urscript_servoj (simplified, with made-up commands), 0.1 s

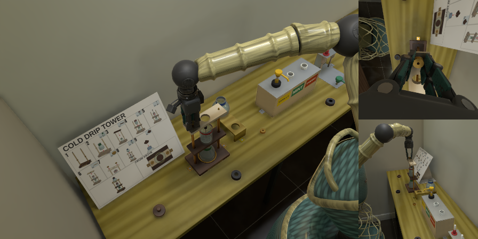R joints 132 11 74 98 130 80 -12, 594 178 1073, 0 0 -100, 100 -1 0, 24. Torso joints 482. Camera -29 366 1885, 62 -14 -77, -35 -93 -10
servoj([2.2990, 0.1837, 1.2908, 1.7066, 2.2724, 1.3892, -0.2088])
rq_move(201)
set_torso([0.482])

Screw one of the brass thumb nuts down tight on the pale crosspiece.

servoj([2.2954, 0.1846, 1.2883, 1.7122, 2.2686, 1.3822, -0.2062])
rq_move(219)
